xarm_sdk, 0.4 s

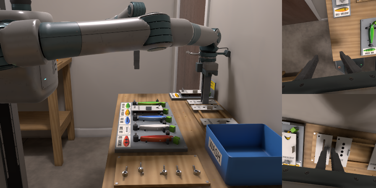R 732 89 27, 0 -1 -100, 0 -100 1, 15. L 449 325 135, 0 0 -100, 2 -100 0, 80. Base. Camera 427 -909 350, 4 96 -28, 100 -4 0
right.set_servo_cartesian([732.2, 88.7, 26.5, 179.7, 0.0, -0.1])
right.set_gripper_position(98)
left.set_servo_cartesian([449.3, 324.7, 134.9, -179.9, 0.3, 1.0])
left.set_gripper_position(533)
base.move(0.0, 0.0, 0.0)

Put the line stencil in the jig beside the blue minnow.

right.set_servo_cartesian([731.8, 89.0, 26.1, 180.1, 0.1, 0.4])
right.set_gripper_position(38)
left.set_servo_cartesian([449.5, 324.8, 134.7, -179.9, 0.3, 1.0])
base.move(0.0, 0.1, 0.0)
